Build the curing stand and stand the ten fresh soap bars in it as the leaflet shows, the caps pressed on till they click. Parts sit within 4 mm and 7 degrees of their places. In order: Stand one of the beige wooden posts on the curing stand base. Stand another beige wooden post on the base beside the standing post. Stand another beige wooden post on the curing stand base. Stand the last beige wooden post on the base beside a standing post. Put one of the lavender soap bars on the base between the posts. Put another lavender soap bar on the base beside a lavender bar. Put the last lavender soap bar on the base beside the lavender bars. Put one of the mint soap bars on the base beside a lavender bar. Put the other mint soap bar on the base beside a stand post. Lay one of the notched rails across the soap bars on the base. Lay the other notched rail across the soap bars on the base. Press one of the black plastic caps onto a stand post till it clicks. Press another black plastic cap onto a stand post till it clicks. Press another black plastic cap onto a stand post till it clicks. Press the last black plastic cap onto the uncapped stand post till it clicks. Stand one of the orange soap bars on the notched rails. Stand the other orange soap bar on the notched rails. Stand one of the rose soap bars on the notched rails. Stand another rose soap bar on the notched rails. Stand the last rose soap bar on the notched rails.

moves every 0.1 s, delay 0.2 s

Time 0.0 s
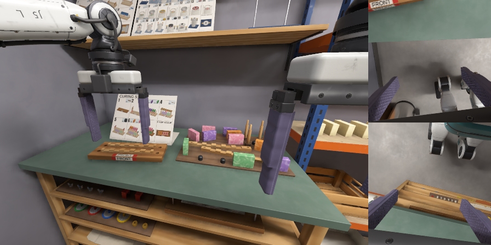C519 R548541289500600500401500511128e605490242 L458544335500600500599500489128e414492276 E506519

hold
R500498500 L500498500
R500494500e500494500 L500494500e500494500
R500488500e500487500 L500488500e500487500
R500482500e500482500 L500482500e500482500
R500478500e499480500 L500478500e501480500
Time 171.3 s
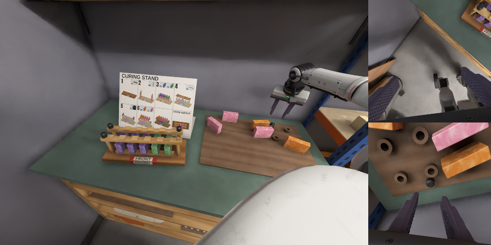C540 R625614401520594527419500559046e614540308 L397536280500600500581500559128e404485206 E464540

hold
R500505499
R500512499
R500520500
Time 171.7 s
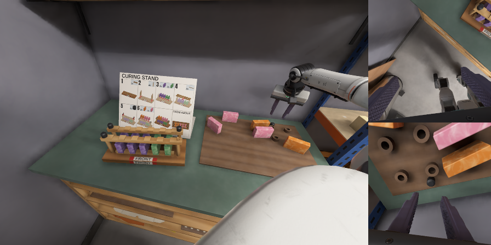C540 R626614401520594528419500558046e614540308 L397536280500600500581500559128e404485206 E464540

R500525500
R499526500
R499525500
R500519500
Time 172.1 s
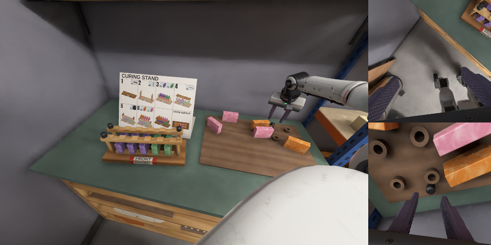C540 R626623401520594528419500558046e613541309 L397536280500600500581500559128e404485206 E464540

R500511500
R500504500
hold
hold
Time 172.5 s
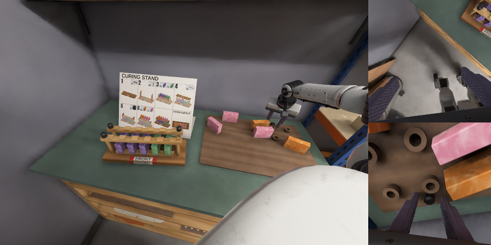C540 R625630401520594528419500558046e612542311 L397536280500600500581500559128e404485206 E464540

R500500500500499500460
R500500500500499500460
R501500500500500500460
hold
R500500500500500500460
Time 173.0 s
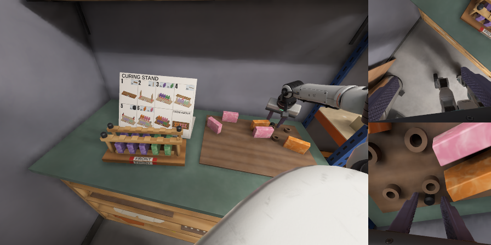C540 R625630401520594528418500558046e612542311 L397536280500600500581500559128e404485206 E464540

R499500500500500500479
R500498500
R500487500
R498475499
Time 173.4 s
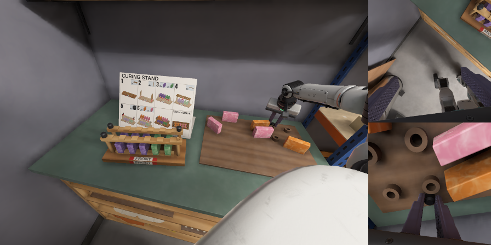C540 R625630401520594528418500558021e612542311 L397536280500600500581500559128e404485206 E464540

R489465495500502501500
R479459491500505500500
R468463487500508500500
R459472484499510500500
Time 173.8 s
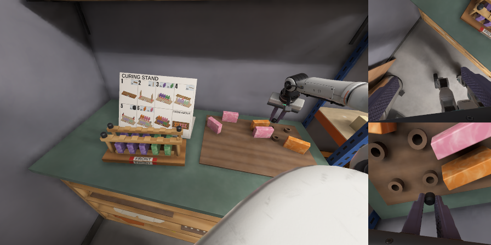C540 R623621400520594528419500559021e614541308 L397536280500600500581500559128e404485206 E464540

R454481481499510500500
R451486480499511500500
R450489479499511500500
R449491479499511501500
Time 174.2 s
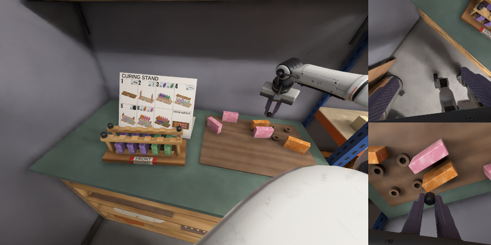C540 R607607393524594525428500569021e616540305 L397536280500600500581500559128e404485206 E464540

R449492479499511501500
R449492479499511500500
R449492479499512500500
R449491479499512501500e478498522 Le500500499
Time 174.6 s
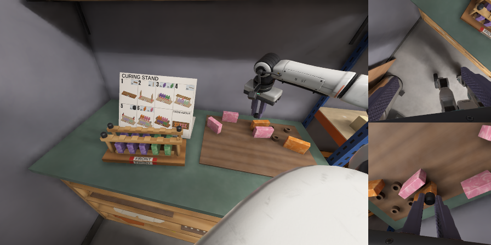C540 R585602384528594521440499580021e612540310 L397536280500600500581500559128e404485206 E464540

R450491479499511501500e475496523
R450490479500511500500e472497523
R450492478500511500500e468499524
R450491479499511500500e464497523
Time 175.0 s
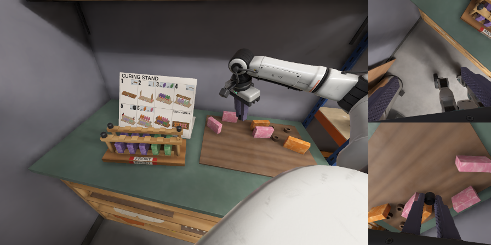C540 R563598374531594516456500590021e603539320 L397536280500600500581500559128e404485206 E464540

R450491479499511500500e463492521
R450490479500511501500e462484518
R450491479500511501500e461480515
R450491479500511501500e457474512
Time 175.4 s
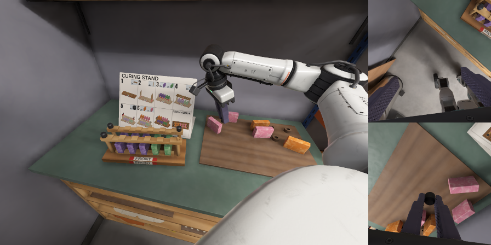C540 R540594365533594510471500596021e587538330 L397536280500600500581500559128e404485206 E464540

R450490480499511500500e456471508
R450490480500511500500e454471504
R450491479500511501500e454470499
R453493480500511501500e456478497
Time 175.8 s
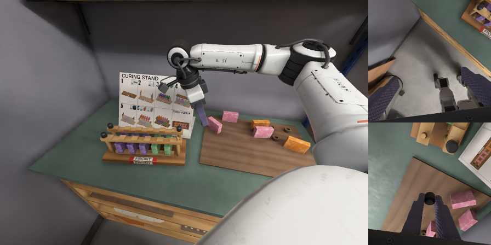C540 R518590355535594504488500599021e568526335 L397536280500600500581500559128e404485206 E464540

R463502485500509501500e465492498
R474512490500505501500
R487516495500502501500
R496514498
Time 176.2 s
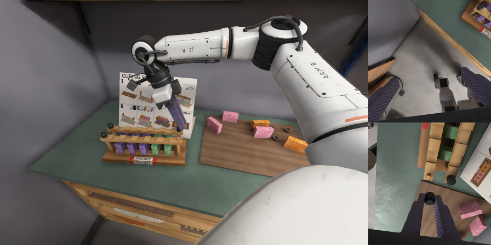C540 R498587347535594499504500600021e549517335 L397536280500600500581500559128e404485207 E464540

R501509499
hold
hold
hold
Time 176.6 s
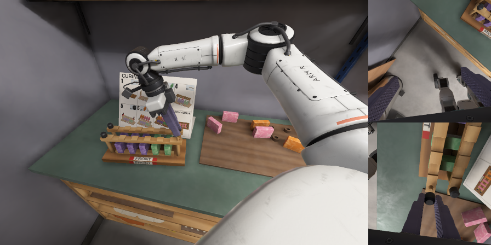C540 R495593345534594498506500600021e546520335 L397536280500600500581500559128e404485206 E464540

R500507501
R500514501
R500514501
R500510500
